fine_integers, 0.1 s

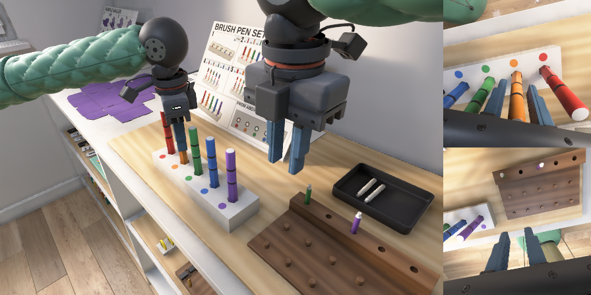R 552 26 211, 0 0 -100, -18 -98 0, 24. L 604 305 111, 0 0 -100, 58 81 0, 32. Camera 277 -103 435, 62 55 -56, 63 -78 -6
55224,2647,21115,-31275,2916,31,2443,60435,30476,11125,-9644,-29881,-43,3227

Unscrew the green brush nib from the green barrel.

55233,2649,21099,-31268,2904,35,2443,60478,30537,13186,-9601,-29889,-39,3228
